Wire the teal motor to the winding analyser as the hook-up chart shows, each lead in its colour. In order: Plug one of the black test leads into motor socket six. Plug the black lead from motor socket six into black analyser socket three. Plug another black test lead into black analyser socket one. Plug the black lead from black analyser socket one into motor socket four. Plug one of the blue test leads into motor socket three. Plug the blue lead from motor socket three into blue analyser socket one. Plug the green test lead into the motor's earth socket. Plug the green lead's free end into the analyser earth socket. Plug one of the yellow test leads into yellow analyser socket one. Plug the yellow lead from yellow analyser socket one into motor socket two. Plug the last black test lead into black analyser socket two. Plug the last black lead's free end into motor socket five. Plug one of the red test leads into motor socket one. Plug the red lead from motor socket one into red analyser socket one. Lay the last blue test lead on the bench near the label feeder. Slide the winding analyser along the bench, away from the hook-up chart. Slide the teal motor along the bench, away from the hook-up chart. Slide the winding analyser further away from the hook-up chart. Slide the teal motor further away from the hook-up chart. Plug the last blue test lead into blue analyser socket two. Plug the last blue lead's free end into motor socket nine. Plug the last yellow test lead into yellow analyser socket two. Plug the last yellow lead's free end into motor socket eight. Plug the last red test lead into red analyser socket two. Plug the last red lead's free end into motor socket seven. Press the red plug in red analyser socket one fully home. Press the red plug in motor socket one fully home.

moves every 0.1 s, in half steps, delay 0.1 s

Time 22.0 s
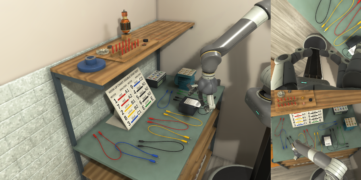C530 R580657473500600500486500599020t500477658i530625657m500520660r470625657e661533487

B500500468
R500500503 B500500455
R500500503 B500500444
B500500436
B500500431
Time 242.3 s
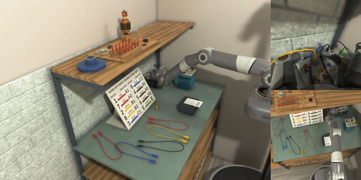C530 R525695675470514594594491532020t500478658i530625657m500521660r470625657e606623563

R507492478
R512488462
R516486450
R520480436
R521476429
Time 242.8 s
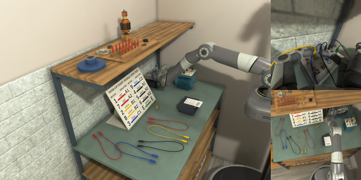C530 R528692663469514594594491532020t500477658i530625657m500521660r470625657e607610561

R516472434
R510470440
R505464425501496504500
R498458407501490510500
R492460396495482515500
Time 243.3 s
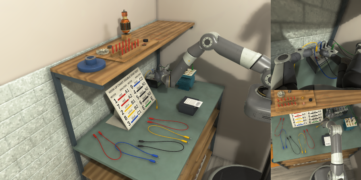C530 R531682642465513593593494536020t500477658i530625657m500521660r470625657e607593555

R487468395488474516500
R484482400484468515500
R481492403480464513500
R480508407476464509500
R478520408473464506500
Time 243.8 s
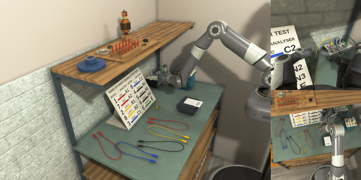C530 R526679614438521575578514561020t500477658i530625657m500521660r470625657e615577551

R477534413470466500500
R477542416469468493500
R478550417467476487500
R481556423465484480500
R483556434464492476500
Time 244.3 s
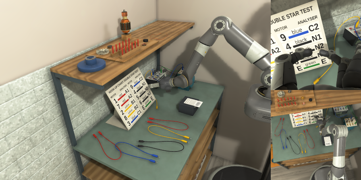C530 R520691590426545549564529571020t500477658i530625657m500521660r470625657e619574551

R490552444464502473500
R495546453464510470500
R500538462467514470500
R504530472471516472500
R506524480474518475500
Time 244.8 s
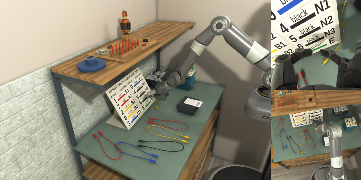C530 R519704579443573537577532556020t500477658i530625657m500521660r470625657e613571542

R505516487480516481500
R503510492485512484500
R507510496486512485500
R506510495485516484500e450534402
R510514496482520481500e451548414
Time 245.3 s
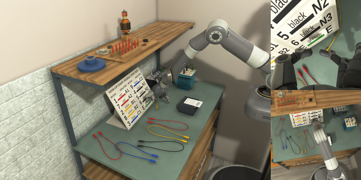C530 R521708576460587529588527539020t500477658i530625657m500521660r470625657e600573516

R514516498477524478500
R516518499473528476500
R520520504473530473500
R520522506474532475500
R518522508473532476500
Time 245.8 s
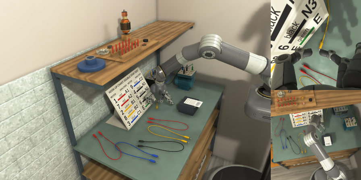C530 R526713575488598513599511507020t500477658i530625657m500521660r470625657e588590504

R515524508475528482500
R511524509482520487500
R507516505490510493500
hold
hold
